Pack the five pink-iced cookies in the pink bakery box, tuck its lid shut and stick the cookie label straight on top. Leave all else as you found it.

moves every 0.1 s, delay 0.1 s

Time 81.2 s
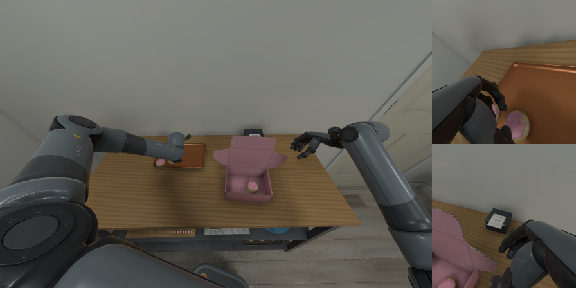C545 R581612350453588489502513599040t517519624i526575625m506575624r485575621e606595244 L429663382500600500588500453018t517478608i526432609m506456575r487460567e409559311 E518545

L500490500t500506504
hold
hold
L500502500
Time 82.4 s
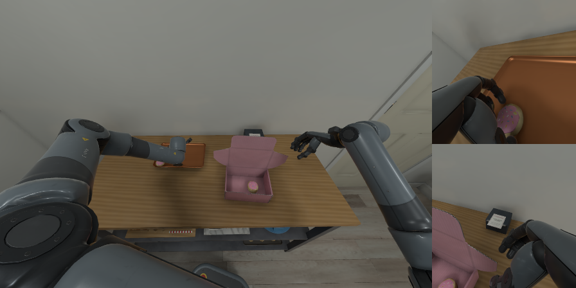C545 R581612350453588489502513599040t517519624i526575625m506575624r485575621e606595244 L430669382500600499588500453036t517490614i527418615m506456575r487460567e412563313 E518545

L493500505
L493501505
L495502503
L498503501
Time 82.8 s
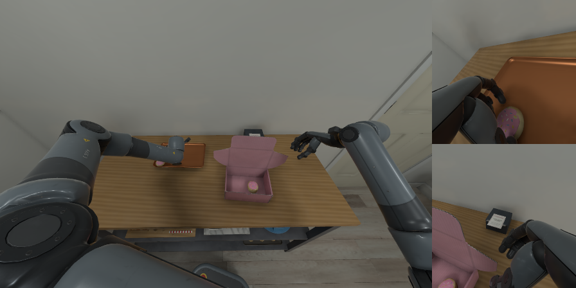C545 R581612350453588489502513599040t517519624i526575625m506575624r485575621e606595245 L427670384500600500588500453036t517490614i527418615m506456575r487460567e412564312 E518545

hold
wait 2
L500504500i500502496
L500506500i500505494
L500507499
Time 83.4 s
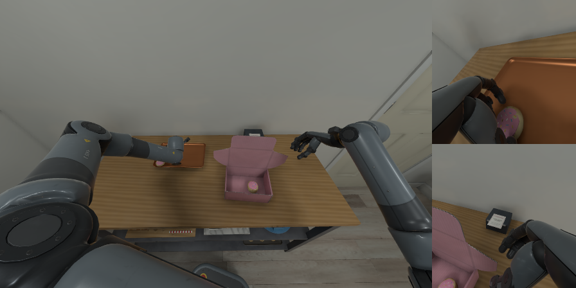C545 R581612350453588489502513599040t517519624i526575625m506575624r485575621e606595245 L427670385500600500588500453036t517490613i527418614m506456575r487460567e412565313 E518545

L499507499i500505498
L499507500i500504500
Li500505500
Li500505499
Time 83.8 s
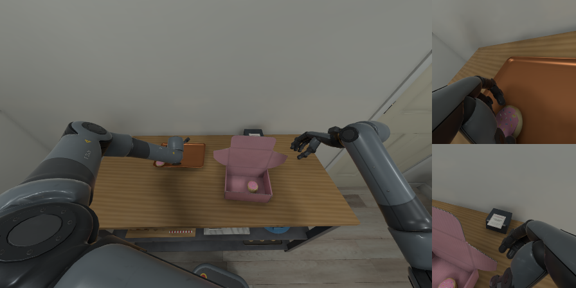C545 R581612350453588490502513599040t517519624i526575625m506575624r485575621e606595245 L427671385501600500588499453033t516490612i527425609m506456575r487460567e412565313 E518545

Li500505499
L499503499i500505500
L499500499i500502500
L500496500t500496499m500500499e500494501
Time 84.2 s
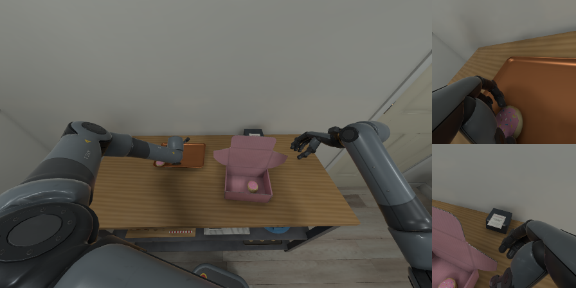C545 R581612350453588489502513599040t517519624i526575625m506575624r485575621e606595245 L427671385501600500588499453030t517490612i526430609m506456575r487460567e412565313 E518545

L500491500t500493498i500502498m500500497r500500498e499491501
L500484500i500503499r500500497
L501481500t501495498i500503499m500500497
L501488499t500501497i500500501m500500502r500500502
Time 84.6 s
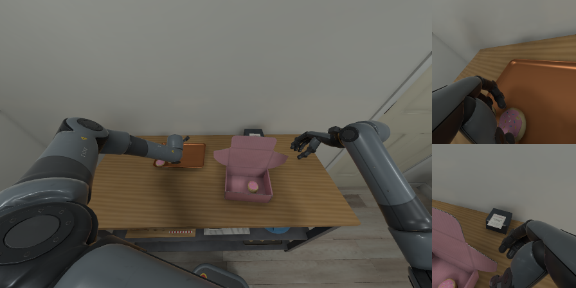C545 R581612350453588489502513599040t517519624i526575625m506575624r485575621e606594244 L427667384500600500588500453024t517485611i526432608m506456573r487460565e411561312 E518545

Lt500500496i500503501m500500503
Lt500500497i500503501
L500500501t500497499i500504501
Lt500495500i500505500
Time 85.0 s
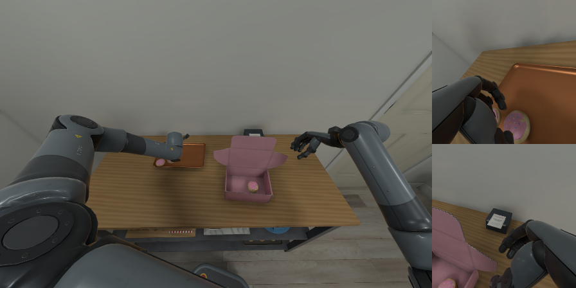C545 R581612350453588489502513599040t517519624i526575625m506575624r485575621e606595244 L427664384500600500588500453021t517484607i526435609m506456575r487460567e410560312 E518545

Lt500495500i500505500
Lt500495500i500505500
Lt500495500i500505500
L500498500t500501500i501488500
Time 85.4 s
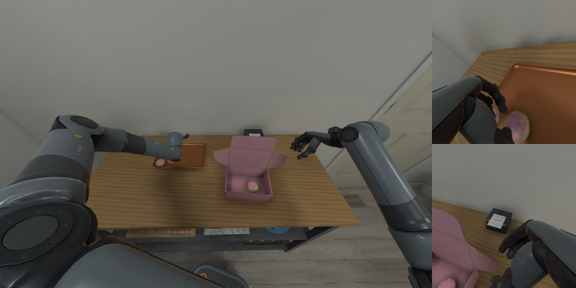C545 R581612350453588489502513599040t517519624i526575625m506575624r485575621e606595245 L427664384500600500588500453013t517478607i525441609m506456575r487460567e410560312 E518545

L500493500t500508501i502481500
L500489500t500511505i502477505
L499488500t500511506i501485506
L500491499
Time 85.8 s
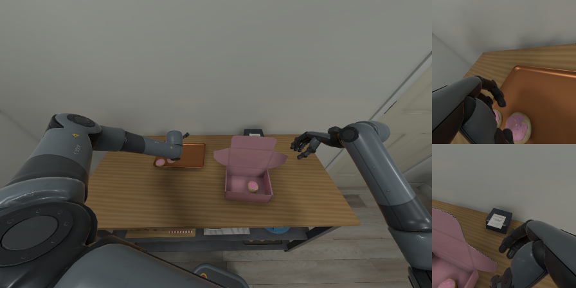C545 R581612350453588489502513599040t517519624i526575625m506575624r485575621e606595244 L427661384500600500588500453026t517483609i527425610m506456575r487460567e409558311 E518545

L500495499
hold
hold
L502512499
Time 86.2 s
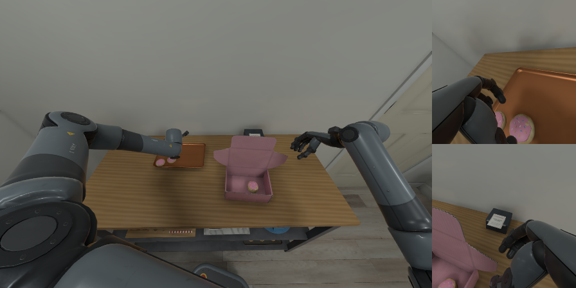C545 R581612350453588489502513599040t517519624i526575625m506575624r485575621e606595245 L427659384500600500588500453036t517490614i527417615m506456575r487460567e408557311 E518545

L504523497
L503524497
L501518499e508508503
L500514499
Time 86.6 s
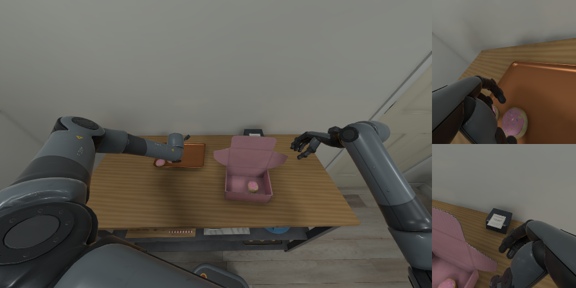C545 R581612350453588489502513599040t517519624i526575625m506575624r485575621e606595245 L428666383500600499588500453036t517490614i527417615m506456575r487460567e410561312 E518545

L500510500
L500506499
hold
L500502500
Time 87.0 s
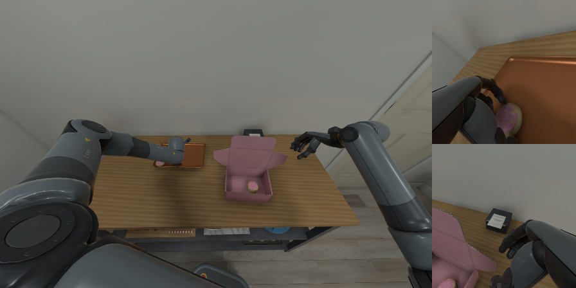C545 R581612350453588489502513599040t517519624i526575625m506575624r485575621e606595245 L428670383500600500588500453036t517490614i527417615m506456575r487460567e412564313 E518545

hold
Lt500497496i500503496
L500504500t500495494i500505494
L500505500i500505495
L500504500t500496497i500505497
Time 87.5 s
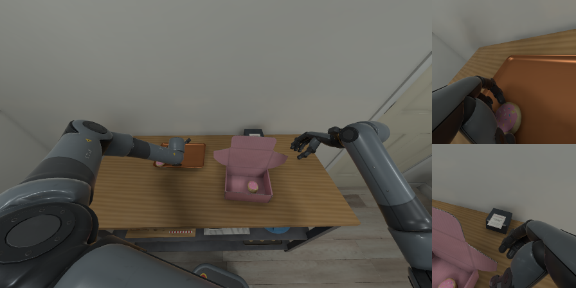C545 R581612350453588489502513599040t517519624i526575625m506575624r485575621e606595244 L428671383500600500588500453031t517486609i527421610m506456575r487460567e413564313 E518545

L500503499t500500501i500501500
Lt501498500i500503500m500500499r500500499
Lt501497500i500504500m500500497r500500497
hold
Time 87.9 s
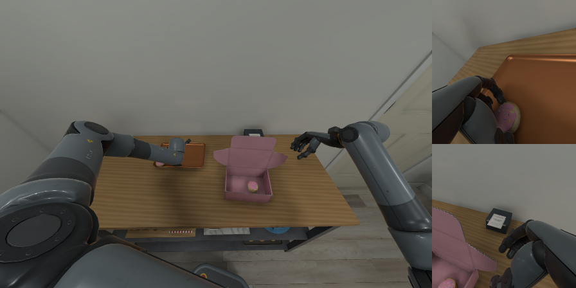C545 R581612350453588489502513599040t517519624i526575625m506575624r485575621e606595245 L428672384500600500588500453029t517485608i527422609m506456574r487460566e413565313 E518545

L500502500t500496499i500505498m500500497r500500497
L500499500i500505499m500500497r500500497
L500496499
L500492500m500500497r500499498
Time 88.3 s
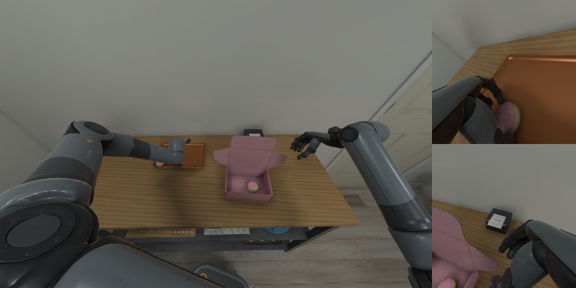C545 R581612350453588489502513599040t517519624i526575625m506575624r485575621e606595245 L428672383500600500588500453029t517485608i527422609m506456570r487460562e413565313 E518545

L500488500
L500483500t501494499i500506498m500500497r500499498
L500482500
L500488500i499507498m500500497r500499497
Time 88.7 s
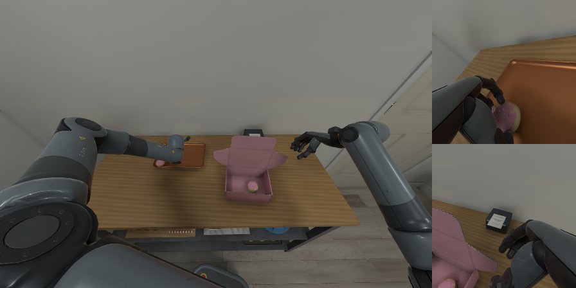C545 R581612350453588489502513599040t517519624i526575625m506575624r485575621e606595245 L428666383500600500588500453029t517485608i527422609m506456567r487459560e411562312 E518545

hold
hold
Lm500499498r500499498
L500498500
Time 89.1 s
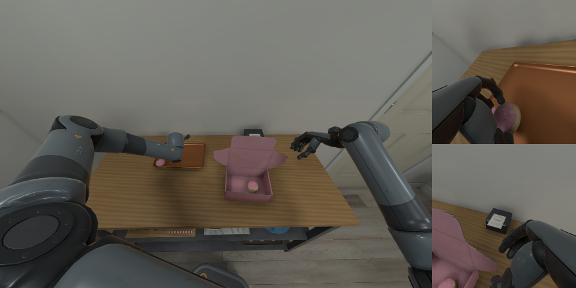C545 R581612350453588489502513599040t517519624i526575625m506575624r485575621e606595244 L428664383500600500588500453029t517485608i527422609m506456565r487458558e410560312 E518545

L502489498500503500500
L506479495500507500500
L513478489500511500500
L520482482500514500500e488484493
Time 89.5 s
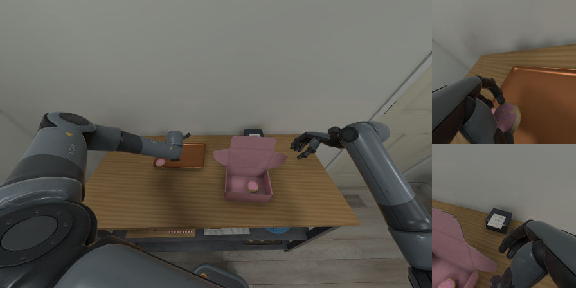C545 R581612350453588489502513599040t517519624i526575625m506575624r485575621e606595244 L430658382500600500585500447029t517485608i527422609m506455563r486457556e407557310 E518545

Re500500501 L526486477500516500500e490485493
L529489474500518500500e491487494
L531491472499518500500
L531492472499518499500
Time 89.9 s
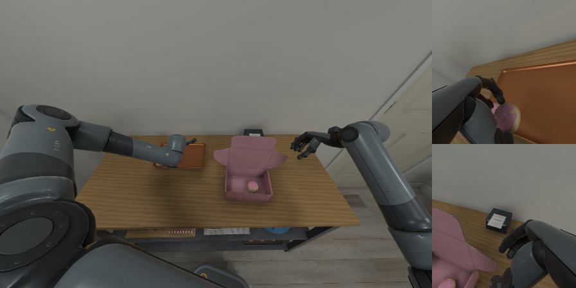C545 R581612350453588489502513599040t517519624i526575625m506575624r485575621e606594245 L442652372499600500568501427029t517485608i527422609m506455563r486457556e403550308 E518545

L530492472500518499500
L530492472500519500500
L532493472499519500500
L533494474499518500500e501498501
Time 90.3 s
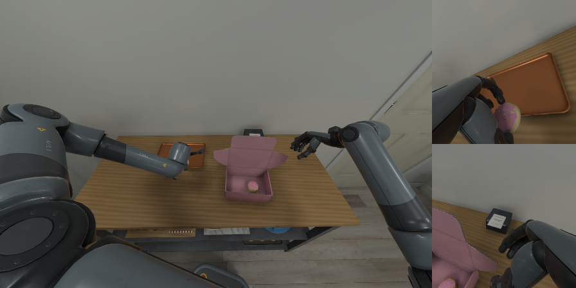C545 R581611350453588489502513599040t517519624i526575625m506575624r485575621e606595245 L455648360499600500546501411029t517485608i527422609m506455563r486457556e400549305 E518545

L534494476500518499500e505498503
L536494478500518499500
L537495479499518500500
L538495481499518500500
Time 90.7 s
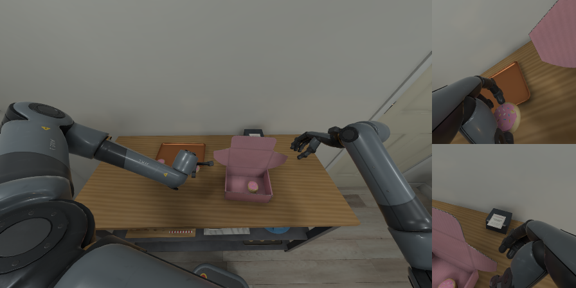C545 R581612350453588489502513599040t517519624i526575625m506575624r485575621e606595245 L471646350500600500520500402029t517485608i527422609m506455563r486457556e401548306 E518545

L539496485500519499500e512502510
L540497487500519499500e516501512
L541498490500518500500
L542499492500518500500
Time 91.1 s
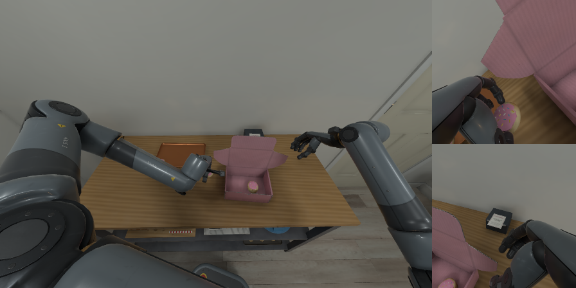C545 R581612350453588489502513599040t517519624i526575625m506575624r485575621e606595245 L488644343500600500492500400029t517485608i527422609m506455563r486457556e407550311 E518545

L542500495500518499500
L542500498500518499500e525503513
L542501498499518500500e528500513
L541500498500518500500e527501511
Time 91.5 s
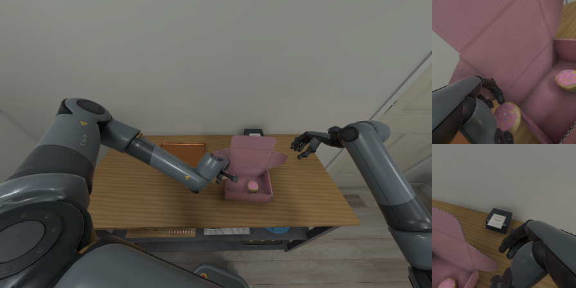C545 R581611350453588489502513599040t517519624i526575625m506575624r485575621e606594245 L506644342500600500465500406029t517485608i527422609m506455563r486457556e417551317 E518545

L537500498500516499500e523502508
L531501498500514499500e519501506
L524503499500511499500
L518505499500508500500
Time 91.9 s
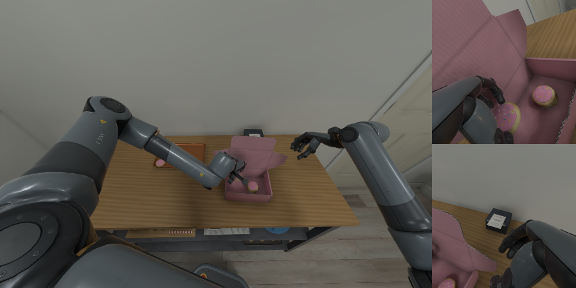C545 R581612350453588489502513599040t517519624i526575625m506575624r485575621e606594245 L521645341500600500444500417029t517485608i527422609m506455563r486457556e427552321 E518545

L510503500500505500500
hold
hold
hold
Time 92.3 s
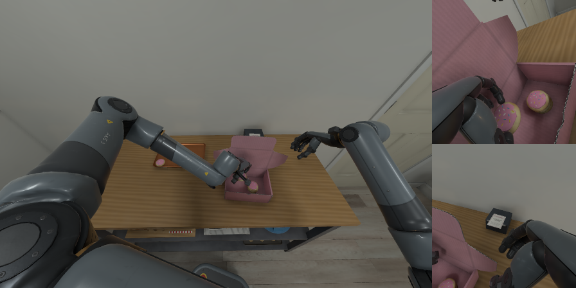C545 R581612350453588489502513599040t517519624i526575625m506575624r485575621e606595244 L525646341500600500439500420029t517485608i527422609m506455563r486457556e431553322 E518545

hold
L500513500
L501527500
L501534500e508523499
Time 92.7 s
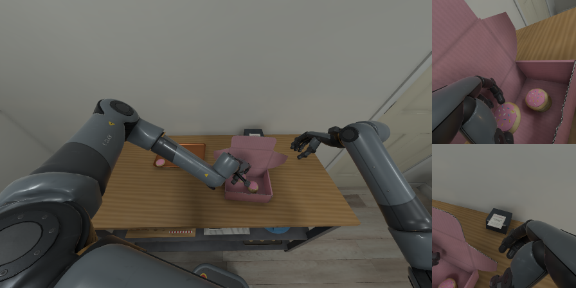C545 R581612350453588489502513599040t517519624i526575625m506575624r485575621e606595245 L525650341500600500439500420029t517485608i527422609m506455563r486457556e431555322 E518545

L500534501e507523498
L499532500t502493499e507523497
L499529499
L500523499
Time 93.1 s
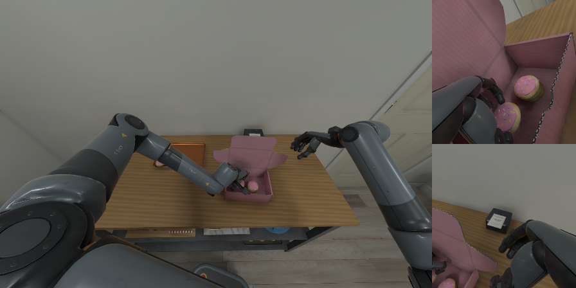C545 R581612350453588489502513599040t517519624i526575625m506575624r485575621e606595244 L525665341499600500440499420030t517485608i527422609m506455563r486457556e435565321 E518545

L500518499
L500513500
L500510500
L500506500
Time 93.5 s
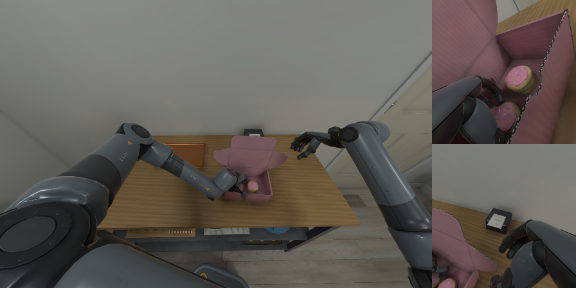C545 R581612350453588489502513599040t517519624i526575625m506575624r485575621e606595244 L525672341500600500440500420030t517485608i527422609m506455563r486457556e436572319 E518545

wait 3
L500501500t501496499i500503499
L500500500t501500500i500501500
L500498500t500501500i500499501
L500496500t500502502i500498503
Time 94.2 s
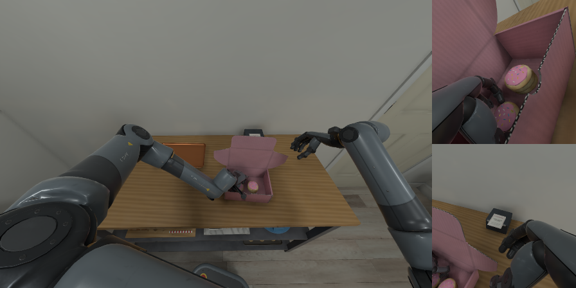C545 R581612350453588489502513599040t517519624i526575625m506575624r485575621e606595245 L525672341500600500440500420030t517485608i527422609m506455563r486457556e436572319 E518545

L500494500t499503502i500497504
L500491499t500504504i500496505m500501502r500501502
L499483500m500500506r500502506e498486504
L499475500t500502503i500499502m500500506r500503507e496479505
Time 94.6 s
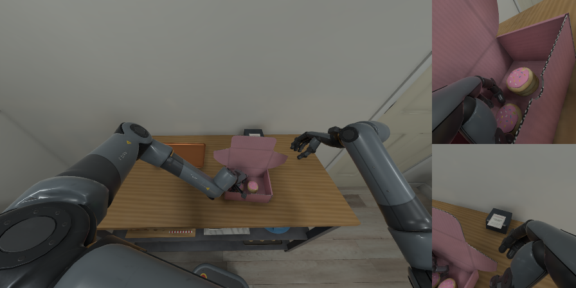C545 R581612350453588489502513599040t517519624i526575625m506575624r485575621e606595244 L525670341500600500440500420035t517488611i527419613m506455564r486457557e436571320 E518545

L500468501m500500506r500502506e493476504
L499464500m500500505r500500505e491474503
L488462500m500501505r500500503e484469501
L475464501500501500500e472469496
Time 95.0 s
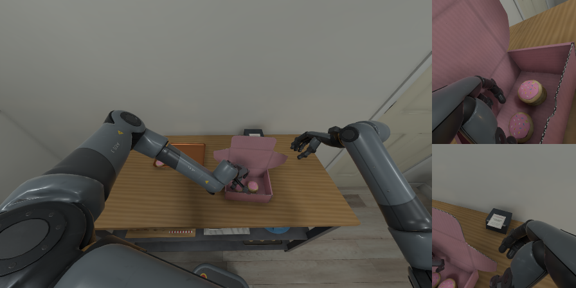C545 R581612350453588489502513599040t517519624i526575625m506575624r485575621e606595244 L525657341500600500440500420037t517490614i527417615m506456571r487460565e433561321 E518545

L461473503r500500501e462473490
L450483503499501500500e455477484
L445490504499502500500e454483477
L445494506e457483475
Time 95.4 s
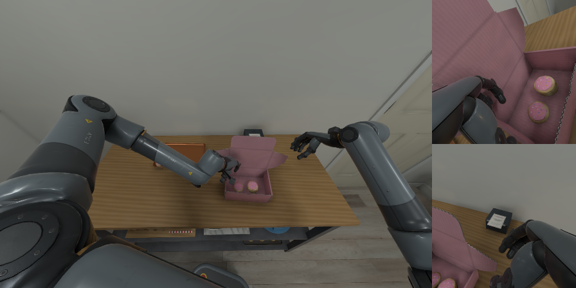C545 R581612350453588489502513599040t517519624i526575625m506575624r485575621e606595244 L509645342500600500439500421036t517490614i527418615m506457575r487460567e417549317 E518545

L446497509500501501500
L447498513500501501500
L447502515499502500500
L447502519
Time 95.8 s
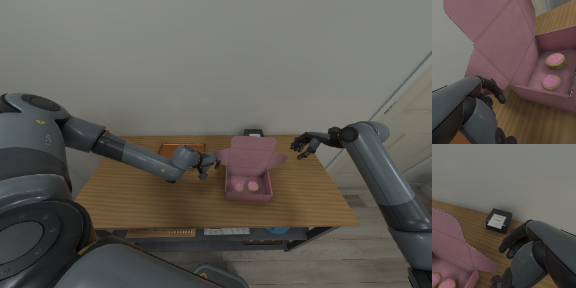C545 R581612350453588489502513599040t517519624i526575625m506575624r485575621e606595245 L486643346500600500437500422036t517490614i527418615m506457575r487460567e400543305 E518545

L448505521500501500500
L450505523500501500500
L450506524
L451507525500501501500
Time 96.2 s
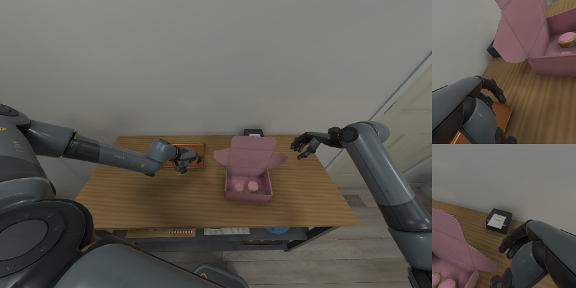C545 R581612350453588489502513599040t517519624i526575625m506575624r485575621e606595244 L464644354500600500435500424036t517490614i527418615m506457575r487460567e391540295 E518545

L452507525500502501500
L452507526
L452508526500501500500
L452509526
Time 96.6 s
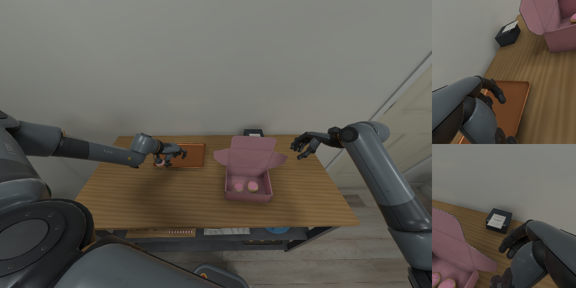C545 R581612350453588489502513599040t517519624i526575625m506575624r485575621e606595244 L442647365500600500434500425036t517490614i527418615m506457575r487460567e390540293 E518545

L454510524500501500500
L458510522500501500500
L465511518500501500500
L473513514
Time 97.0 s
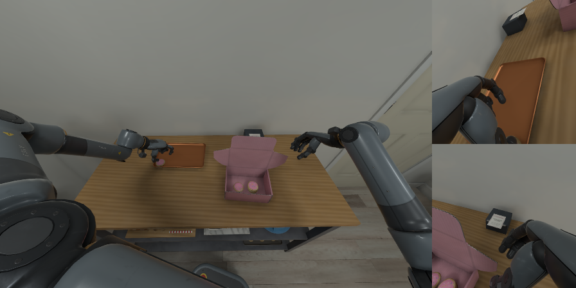C545 R581612350453588489502513599040t517519624i526575625m506575624r485575621e606595244 L422652375500600500432500427036t517490614i527418615m506457575r487460567e391544295 E518545

L482516509
L489516505
L495510502
hold
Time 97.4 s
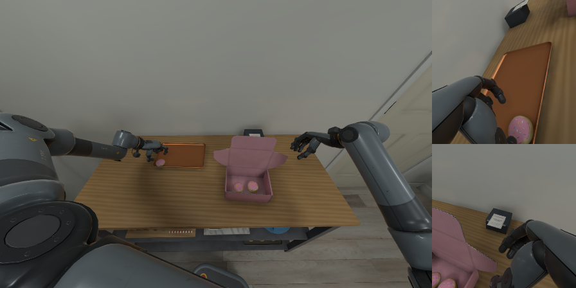C545 R581612350453588489502513599040t517519624i526575625m506575624r485575621e606595244 L413658379501600500432500427036t517490614i527418615m506457575r487460567e393551299 E518545

hold
hold
hold
L500510501500501500500
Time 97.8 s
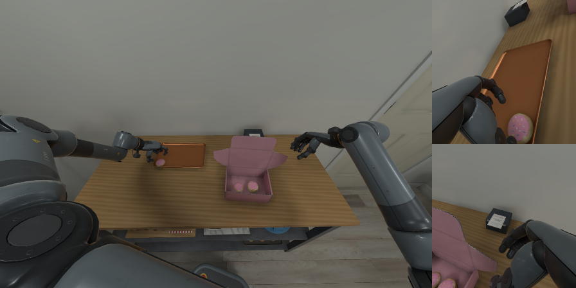C545 R581612350453588489502513599040t517519624i526575625m506575624r485575621e606595245 L413659380500600500432500427036t517490614i527418615m506457575r487460567e394552299 E518545

L500519501
L501520500
L501515501
L500512500
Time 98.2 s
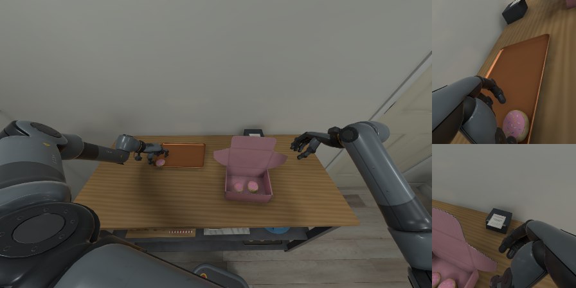C545 R581612350453588489502513599040t517519624i526575625m506575624r485575621e606595244 L413665380501600500431500427036t517490614i527418615m506457575r487460567e395557300 E518545

L500509500
L502505501
L505504503
L507503505
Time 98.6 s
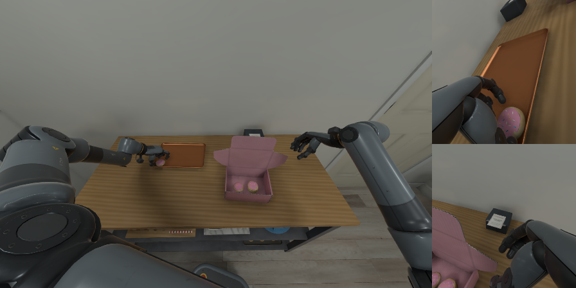C545 R581612350453588489502513599040t517519624i526575625m506575624r485575621e606595245 L413669380501600500431500427036t517490614i527418615m506457575r487460567e397560301 E518545

L509501507
L510500508
L510500508
L509499507
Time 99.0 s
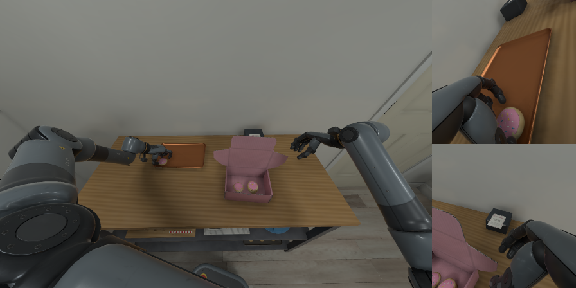C545 R581612350453588489502513599040t517519624i526575625m506575624r485575621e606595244 L417670383500600500431500427036t517490614i527418615m506457575r487460567e399562303 E518545

L509500506
L504500503
L499500499
L497500498
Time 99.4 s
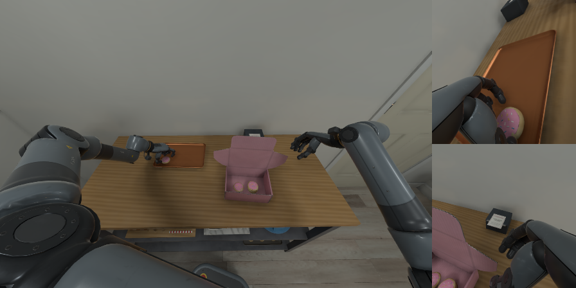C545 R581612350453588489502513599040t517519624i526575625m506575624r485575621e606595244 L420670386500600500431500427036t517490614i527418615m506457575r487460567e401563305 E518545

hold
hold
hold
L500502499
